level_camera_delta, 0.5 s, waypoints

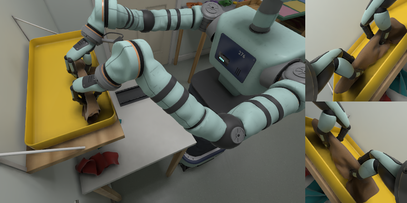R -216 348 351, -14 97 -20, -76 -24 -60, 0, tips 14 32 103, 18 45 106, 4 40 104. L -174 350 260, -24 97 4, 96 23 16, 0, tips 14 -28 103, 18 -42 105, 4 -40 104. Base. Camera 709, 2 80 59, 100 -3 0

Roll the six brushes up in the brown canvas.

R499503499500500500501t499508498i499491497m500498499 L499501500500500500499t499492498i499506498m500501500 B500500500
